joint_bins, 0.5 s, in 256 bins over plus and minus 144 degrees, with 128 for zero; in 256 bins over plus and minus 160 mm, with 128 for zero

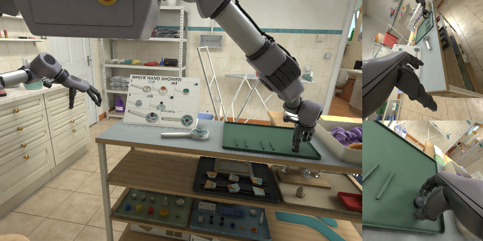R joints 0 49 48 68 -28 -17, 343 -735 29, 0 0 -100, 90 -43 0, 49, tips 15 15 125, 23 80 126, 5 78 125, -11 40 66, -27 38 59. L joints -12 35 110 -111 63 102, 379 220 182, 32 -2 -95, -23 97 -10, 96, tips 15 12 123, 26 -105 124, 5 -106 125, -16 -106 122, -40 -102 103. Torso joints 647. Base. Camera -590 -206 459, 94 0 -33, 1 -100 3

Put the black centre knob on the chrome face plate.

130 127 125 129 128 125 135 128 128 128 128 129 127 128 128 128 128 128 128 128 128 128 128 128 128 128 128 128 255 128 128 128 128 128 128 128 128 128 128 128 128 128 128 128 128 128 128 128
